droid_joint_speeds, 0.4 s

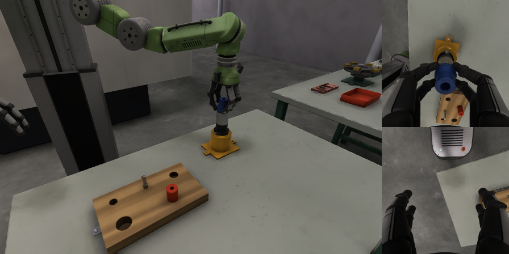R joints -21 -44 83 68 51 -136 -17, 381 -80 239, 0 0 -100, 0 100 0, 126, tips 18 -74 147, 18 74 147, -18 74 147, -18 -74 147. L joints 57 -2 53 48 43 -124 -169, 330 578 183, 0 0 -100, 91 41 0, 23, tips 19 20 146, 18 -19 146, -18 -19 146, -18 20 146. Torso joints 818. Base. Camera 933 268 497, -82 26 -51, 30 95 -1

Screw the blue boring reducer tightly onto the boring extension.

[0.00, 0.00, 0.00, 0.00, 0.00, 0.00, 0.00, 0.00, 0.000, 0.000, 0.000, 0.000, 0.000, 0.000, 0.000, 0.000, 0.000, 0.000, 0.000, 0.000, 0.01, -0.01, 0.00, 0.01, 0.00, 0.02, 0.00, 0.80, 0.001, 0.029, 0.009, 0.000, -0.042, 0.014, 0.000, -0.045, 0.015, 0.000, 0.042, 0.015, 0.000, 0.000, 0.000, 0.000]
